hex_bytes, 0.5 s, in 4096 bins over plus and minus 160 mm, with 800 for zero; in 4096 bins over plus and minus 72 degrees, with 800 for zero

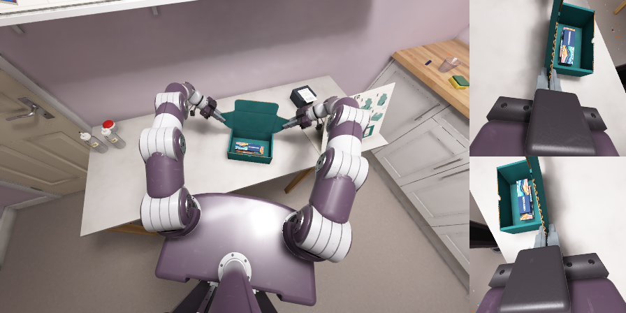R 267 690 547, -69 71 10, 14 1 99, 6. L -65 690 589, 70 71 -13, -16 -1 -99, 6. Base. Camera 849, 0 89 46, 100 0 0

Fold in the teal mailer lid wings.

83D72382967980797DFFF84A8DF83098780867CFFF800800800
